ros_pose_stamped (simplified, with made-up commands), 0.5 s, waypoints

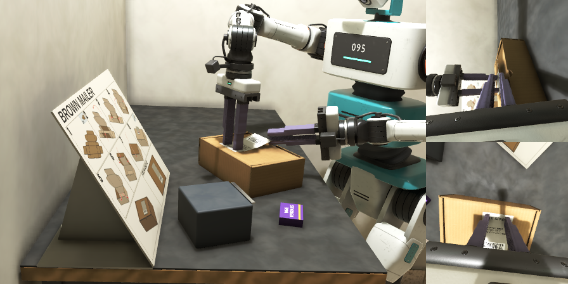R 540 -17 939, 3 0 -100, -1 -100 0, 38. L 436 14 951, 66 -72 -19, -27 0 -96, 12. Camera 1147 877 1282, -50 -81 -30, -86 51 4
right_pose: {position: {x: 0.5397, y: -0.0169, z: 0.9393}, orientation: {x: -1.000, y: 0.004, z: -0.017, w: 0.001}}
right_gripper: {position: 0.0376}
left_pose: {position: {x: 0.4355, y: 0.0136, z: 0.9514}, orientation: {x: -0.350, y: 0.686, z: -0.615, w: 0.171}}
left_gripper: {position: 0.0123}

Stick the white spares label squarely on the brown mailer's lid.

right_pose: {position: {x: 0.5268, y: -0.0175, z: 0.9487}, orientation: {x: -1.000, y: 0.003, z: -0.016, w: 0.000}}
right_gripper: {position: 0.0378}
left_pose: {position: {x: 0.4306, y: 0.0778, z: 0.9775}, orientation: {x: -0.350, y: 0.686, z: -0.615, w: 0.170}}
left_gripper: {position: 0.0523}
